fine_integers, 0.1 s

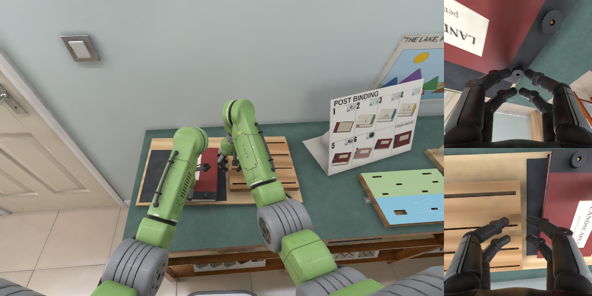R 562 -50 73, 0 4 -100, 2 100 4, 28, tips 18 -22 147, 18 22 147, -18 22 147, -18 -22 146. L 454 141 59, -12 28 -95, -92 -39 0, 21, tips 18 18 146, 18 -19 146, -18 -9 144, -18 10 144. Base. Camera 110 -2 728, 63 -2 -78, -2 -100 0
56178,-5002,7316,-363,-31398,-628,2801,1817,-2222,14666,1842,2179,14659,-1842,2166,14676,-1842,-2204,14637,45414,14107,5850,-24617,16250,3779,2132,1830,1831,14633,1842,-1901,14613,-1842,-876,14400,-1842,950,14374,0,0,0

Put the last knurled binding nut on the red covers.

56156,-5000,7327,-363,-31398,-620,2781,1793,-2144,14635,1842,2146,14716,-1842,2195,14684,-1842,-2125,14653,45430,14093,5847,-24804,16154,3601,2732,1830,2024,14636,1842,-2250,14613,-1842,-1473,14449,-1842,1498,14423,8,7,1
